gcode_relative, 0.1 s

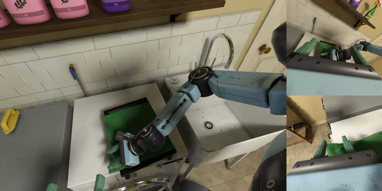R 486 27 1009, 62 52 -59, 66 -76 2, 50. L 419 151 1258, 54 -83 -13, -79 -55 28, 110. Camera 246 125 1611, 37 -56 -74, -86 -51 -5

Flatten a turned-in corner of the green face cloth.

T1 G91 G1 X-5.2 Y-11.6 Z12.2 A0.0 B0.0 C0.0 S52.9
